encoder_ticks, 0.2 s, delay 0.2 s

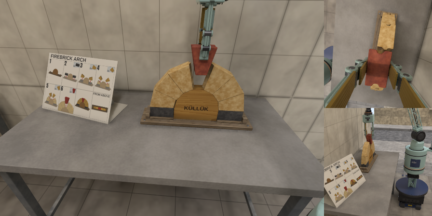R joints 62 18 108 1 56 -64, 336 -564 339, 0 2 -100, 3 -100 -2, 54. Torso joints 20. Camera 432 148 514, 8 -84 -53, -100 -9 0
2751,2249,3275,2055,2683,1320,54,20

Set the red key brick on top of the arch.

2752,2258,3272,2045,2662,1341,41,20
